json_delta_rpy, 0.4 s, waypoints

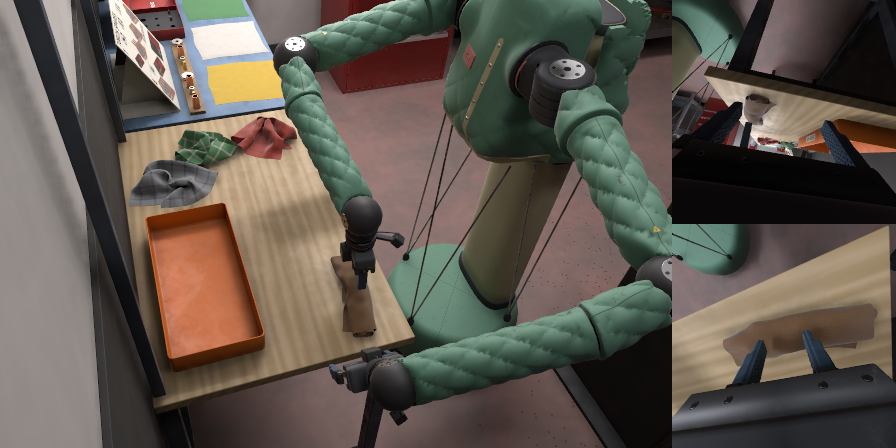R 582 356 908, -6 -1 -100, 12 99 -2, 52. L 667 601 938, 0 -67 -74, 100 0 0, 110. Base. Camera 966 1176 2011, -25 -65 -72, -95 31 5

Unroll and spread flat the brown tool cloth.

{"right": {"position": {"x": -8.9, "y": 0.0, "z": -18.5}, "rotation": {"roll": 1.1, "pitch": -3.1, "yaw": 7.6}}, "left": {"position": {"x": 0.1, "y": 0.1, "z": -0.1}}}
